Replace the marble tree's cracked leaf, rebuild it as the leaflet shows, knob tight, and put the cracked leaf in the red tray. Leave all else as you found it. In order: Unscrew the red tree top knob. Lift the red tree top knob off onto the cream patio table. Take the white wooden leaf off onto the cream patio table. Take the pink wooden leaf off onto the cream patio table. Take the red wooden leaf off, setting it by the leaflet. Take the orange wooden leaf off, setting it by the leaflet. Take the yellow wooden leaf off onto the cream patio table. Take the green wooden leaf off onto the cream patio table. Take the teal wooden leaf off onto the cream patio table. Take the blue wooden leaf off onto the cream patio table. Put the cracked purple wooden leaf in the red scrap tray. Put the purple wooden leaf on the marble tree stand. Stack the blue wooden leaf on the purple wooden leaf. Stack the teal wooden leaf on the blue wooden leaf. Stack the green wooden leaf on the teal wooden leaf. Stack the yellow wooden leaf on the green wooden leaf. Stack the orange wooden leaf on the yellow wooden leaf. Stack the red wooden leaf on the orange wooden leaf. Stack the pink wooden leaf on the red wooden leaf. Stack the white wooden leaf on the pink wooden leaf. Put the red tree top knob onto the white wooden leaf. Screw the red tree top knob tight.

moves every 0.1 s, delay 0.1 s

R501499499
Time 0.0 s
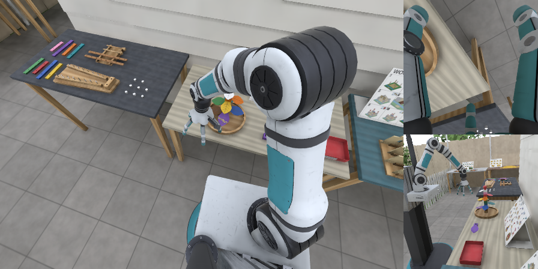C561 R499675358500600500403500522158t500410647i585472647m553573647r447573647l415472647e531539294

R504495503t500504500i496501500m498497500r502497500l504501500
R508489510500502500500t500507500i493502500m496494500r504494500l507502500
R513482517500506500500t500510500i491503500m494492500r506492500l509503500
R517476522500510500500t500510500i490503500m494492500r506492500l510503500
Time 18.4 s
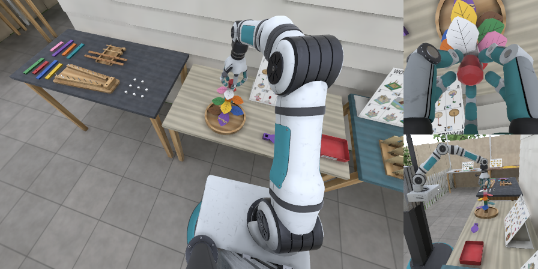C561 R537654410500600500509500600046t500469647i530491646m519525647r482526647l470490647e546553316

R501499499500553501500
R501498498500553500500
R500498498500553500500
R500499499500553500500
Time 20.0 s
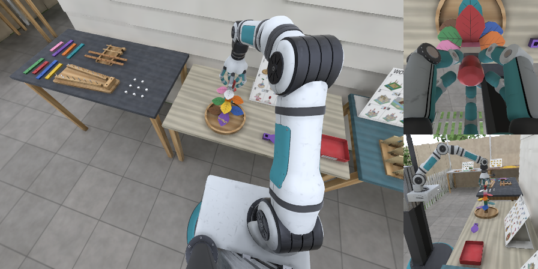C561 R537654410500600500530500405046t500469647i530491646m519525647r482526647l470490647e546553316

Rt500504500i497501500m497497500r502496500l504502500
Rt500505500i493502500m495494500r503495500l505502500
R501499499500499500500t500505500m497496500l505502500
Rt500505500m497496500r503495500l506502500
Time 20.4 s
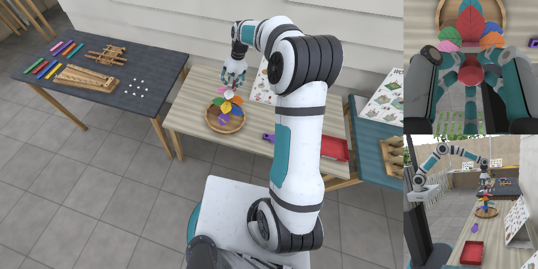C561 R537654410500600500531500405038t500473647i526492647m516522647r484522647l474492647e546553316

Rt500505500i495501500m500499500r503495500l505502500
Rt500504498i494502497m496494497r504495497l506502497
R501499498500486500500t500507496i489504494m492489494r507491494l511503494
R501499498500465500500t500509495i487504493m491488493r508489493l513504493
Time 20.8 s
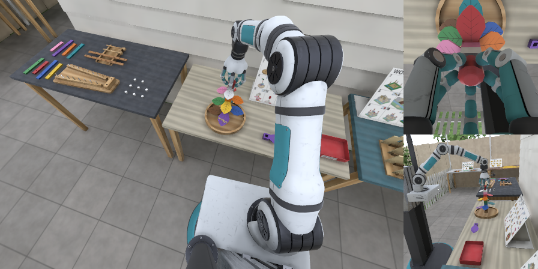C561 R537654410500600500533500406034t500475647i524492647m515521647r485520647l476493647e546553316

R501498499500452500500m492489494
R501498499500448500500t500510495i486504493m492488493r509489493l513505493
R501498499500447500500t500512494i484505491m490486491r511487491l516506491
R501498499500447501500i483505491m490485491r511486491l517506491
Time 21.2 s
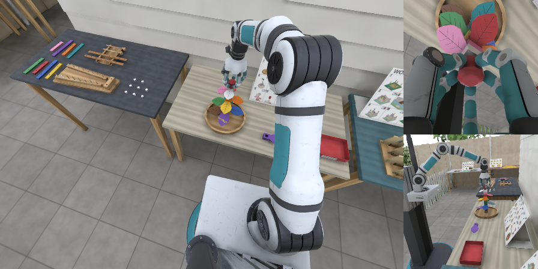C561 R537654410500600500587499450032t500476646i523493646m514520646r485520646l477493647e546553316

R501498499500447501500
R501497499501447500500
R501497499501447500500
R501498499500447500500
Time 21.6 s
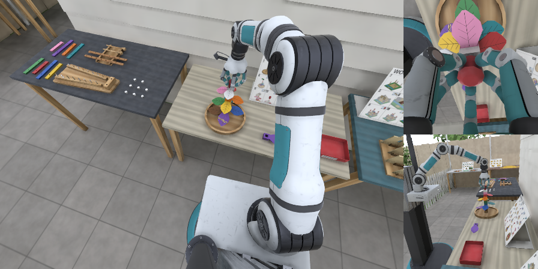C561 R537654410500600500596500527032t500476646i523492646m514519646r486519646l477493646e546553316

R501498499500447500500
R501498499500447500500
R501498499500447500500
R501498499500447500500
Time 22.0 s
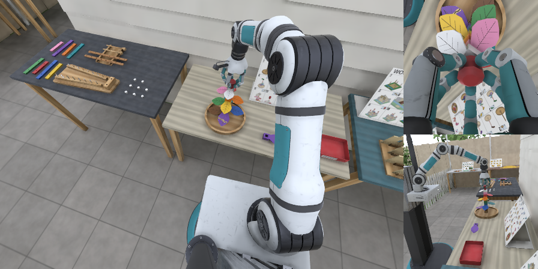C561 R537654410500600500549500587032t500476646i523492646m514519646r486519646l477493646e546553316

R501497499500447500500
R501497499500447500500
R501498499500447500500
R501498499500446500500
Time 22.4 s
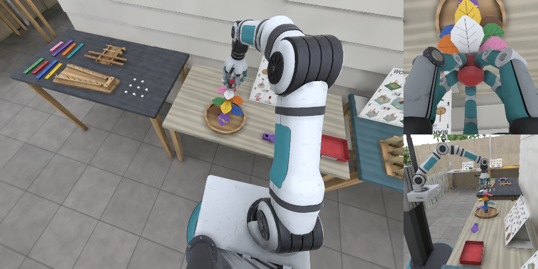C561 R537654410500600500472500596032t500476646i523492646m514519646r486519646l477493646e546553316

R501498499500446500500
R501498499500447500500
R501498499500447500500
R501498499500447500500
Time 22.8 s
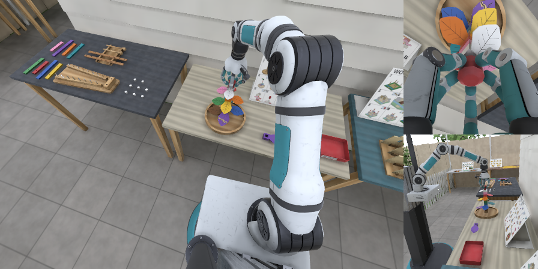C561 R537654410500600500412500547032t500476646i523492646m514519646r486520646l477493646e546553316

R501498499500447500500
R501498499500447500500
R501498499501447500500
R501497499501447500500
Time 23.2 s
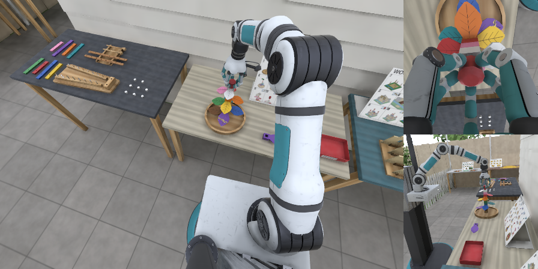C561 R537654410500600500405500469032t500476646i523492646m514519646r486520646l477493646e546553316

R501497499500447500500i484506491
R501498499500447500500
R501498499500447500500
R501497498500453500500
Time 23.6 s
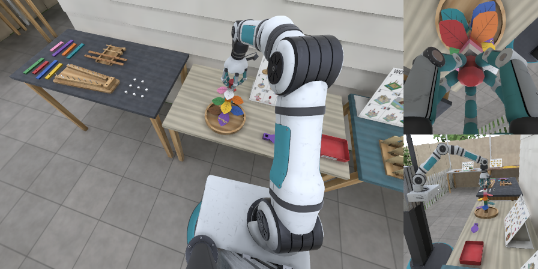C561 R537653410500600500455500411032t500476646i523493646m514520646r486520646l477493646e546553316

R501498498500473500500
hold
Ri485506492m490486492r511487491l516505491
Rt500508496i489504495m493490495r508491494l512503494
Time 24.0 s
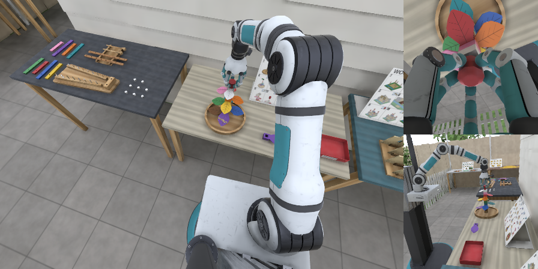C561 R537653410500600500487500401032t500476646i523493646m514520646r486520646l477493646e546553316

Rt500505498i493503497m495493497r505494497l508502497
Rt500501499i498501499m499498499r501498499l502501499
R501498499t500500499i500500499m500500499r499500500l500501500
Rt500500499i501500500m500501500l500500499
Rt500499500r500501500l500500499
Ri501500500m501500500l499500500
R500498499501507500500t500496500i503499499m502502499r498503499l497499499
R500499499501526500500t500496500i504499500m503504499r497504499l495498500
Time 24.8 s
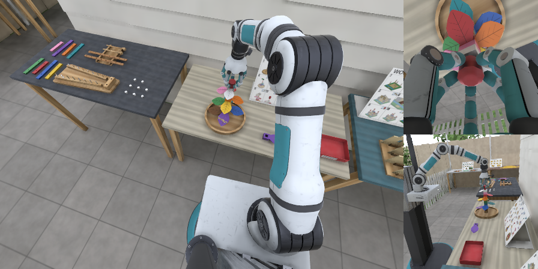C561 R537653410500600500487500401037t500474646i525492646m515521647r484522647l475492647e546553316

R501499498500544500500m502503500l496498500
R501499498500551500500i503499501
R501499499500553500500t500499500
R500499499500553500500
